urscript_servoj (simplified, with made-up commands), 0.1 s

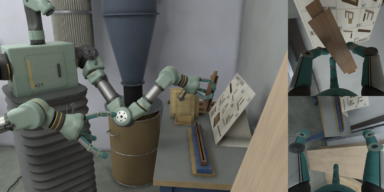R joints 62 35 -68 113 -117 51 -142, 492 46 220, 21 83 -51, 89 6 45, 142, tips 0 -82 147, 71 41 147, -71 41 147. L joints 42 4 44 108 -13 -83 -52, 491 643 256, 37 83 -41, -93 30 -23, 44, tips 0 40 147, 15 -19 143, -15 -20 143. Torso joints 364. Base. Camera 1173 -295 600, -75 58 -31, 62 79 -2
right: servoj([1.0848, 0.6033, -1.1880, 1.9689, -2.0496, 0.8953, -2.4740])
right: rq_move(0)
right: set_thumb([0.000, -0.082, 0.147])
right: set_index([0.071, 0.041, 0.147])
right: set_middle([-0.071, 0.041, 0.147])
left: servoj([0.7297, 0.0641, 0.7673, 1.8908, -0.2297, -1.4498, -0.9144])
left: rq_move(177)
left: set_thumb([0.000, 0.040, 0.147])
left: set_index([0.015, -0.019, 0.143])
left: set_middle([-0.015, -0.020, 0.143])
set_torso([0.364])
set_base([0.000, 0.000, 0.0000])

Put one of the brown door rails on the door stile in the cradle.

left: servoj([0.5246, 0.0980, 0.7296, 1.9905, -0.1301, -1.3009, -0.9838])
left: rq_move(204)
left: set_thumb([0.000, 0.030, 0.145])
left: set_index([0.014, -0.014, 0.142])
left: set_middle([-0.013, -0.014, 0.141])
